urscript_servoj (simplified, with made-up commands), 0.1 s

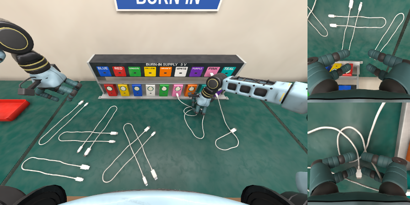R joints 99 53 -118 93 101 -64 42, 503 -253 6, 1 14 -99, 99 -10 0, 9, tips 19 -13 108, 19 12 107, -19 12 107, -19 -12 108. L joints 132 76 -114 112 105 -102 -54, 407 345 213, 0 0 -100, 0 100 0, 33, tips 19 25 110, 19 -25 110, -19 -25 110, -19 25 110. Torso joints 624. Base. Head 0 50. Camera 130 0 520, 64 0 -77, 0 -100 0
right: servoj([1.7360, 0.9194, -2.0590, 1.6272, 1.7692, -1.1125, 0.7252])
right: rq_move(235)
right: set_thumb([0.019, -0.013, 0.108])
right: set_index([0.019, 0.012, 0.107])
right: set_middle([-0.019, 0.012, 0.107])
right: set_ring([-0.019, -0.012, 0.108])
left: servoj([2.2989, 1.3208, -1.9930, 1.9516, 1.8371, -1.7718, -0.9487])
left: rq_move(179)
left: set_thumb([0.019, 0.025, 0.110])
left: set_index([0.019, -0.025, 0.110])
left: set_middle([-0.019, -0.025, 0.110])
left: set_ring([-0.019, 0.025, 0.110])
set_torso([0.624])
set_base([0.000, 0.000, 0.0000])
set_head([0.0007, 0.8741])

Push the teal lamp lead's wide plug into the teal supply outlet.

right: servoj([1.7131, 0.9151, -2.0612, 1.6186, 1.7604, -1.0891, 0.7245])
right: rq_move(242)
right: set_thumb([0.019, -0.011, 0.107])
right: set_index([0.019, 0.010, 0.107])
right: set_middle([-0.019, 0.010, 0.106])
right: set_ring([-0.019, -0.010, 0.107])
left: rq_move(178)
set_base([0.000, 0.000, 0.0001])
set_head([-0.0005, 0.8733])
